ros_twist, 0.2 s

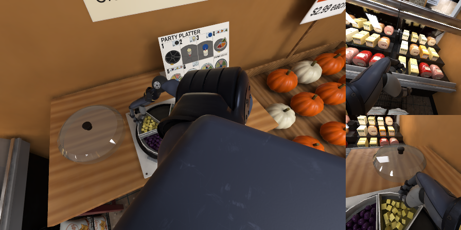R 367 -319 908, -14 49 -86, 98 20 -4, 0, tips 14 39 123, 22 49 124, 6 51 123, -10 43 56, -22 42 51. L 498 371 1046, 70 -33 -64, -42 -91 0, 52, tips 15 -13 124, 24 -80 125, 6 -80 125, -10 -40 66, -22 -39 60. Base. Head -68 58. Camera 77 -64 1531, 20 -48 -85, -92 -38 0

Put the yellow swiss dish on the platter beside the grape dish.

right_twist: {linear: {x: 0.009, y: 0.004, z: -0.026}, angular: {x: -0.07, y: 0.24, z: 0.00}}
right_gripper: {position: 0.000}
right_thumb: {thumb_x: 0.000, thumb_y: 0.000, thumb_z: 0.000}
right_index: {index_x: 0.000, index_y: 0.000, index_z: 0.000}
right_middle: {middle_x: 0.000, middle_y: 0.000, middle_z: 0.000}
right_ring: {ring_x: 0.000, ring_y: 0.000, ring_z: 0.000}
right_little: {little_x: 0.000, little_y: 0.000, little_z: 0.000}
left_twist: {linear: {x: 0.000, y: 0.000, z: 0.000}, angular: {x: 0.00, y: 0.00, z: 0.00}}
left_gripper: {position: 0.052}
left_thumb: {thumb_x: 0.000, thumb_y: 0.000, thumb_z: 0.000}
left_index: {index_x: 0.000, index_y: 0.000, index_z: 0.000}
left_middle: {middle_x: 0.000, middle_y: 0.000, middle_z: 0.000}
left_ring: {ring_x: 0.000, ring_y: 0.000, ring_z: 0.000}
left_little: {little_x: 0.000, little_y: 0.000, little_z: 0.000}
cmd_vel: {linear: {x: 0.000, y: 0.000}, angular: {z: 0.00}}
head: {pan: 0.00, tilt: 0.00}
